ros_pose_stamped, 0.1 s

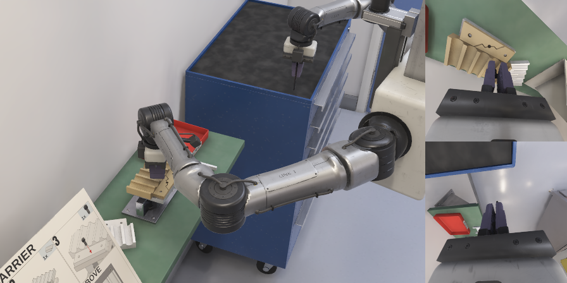R 430 -190 214, -1 1 -100, -96 -27 0, 4. L 541 397 148, 0 0 -100, -53 85 0, 9. Base. Camera -226 1374 1205, 41 -68 -61, -84 -54 3
right_pose: {position: {x: 0.4296, y: -0.1898, z: 0.2144}, orientation: {x: -0.797, y: 0.604, z: 0.004, w: 0.001}}
right_gripper: {position: 0.0045}
left_pose: {position: {x: 0.5412, y: 0.3974, z: 0.1476}, orientation: {x: 0.275, y: -0.961, z: 0.001, w: 0.002}}
left_gripper: {position: 0.0088}
base: {forward: 0.0000, left: 0.0000, turn_left: 0.000}

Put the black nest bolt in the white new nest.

right_pose: {position: {x: 0.4296, y: -0.1901, z: 0.2146}, orientation: {x: -0.797, y: 0.604, z: 0.004, w: 0.001}}
right_gripper: {position: 0.0000}
left_pose: {position: {x: 0.5673, y: 0.4342, z: 0.1507}, orientation: {x: 0.474, y: -0.880, z: 0.000, w: 0.001}}
left_gripper: {position: 0.0000}
base: {forward: 0.0000, left: -0.0001, turn_left: 0.000}
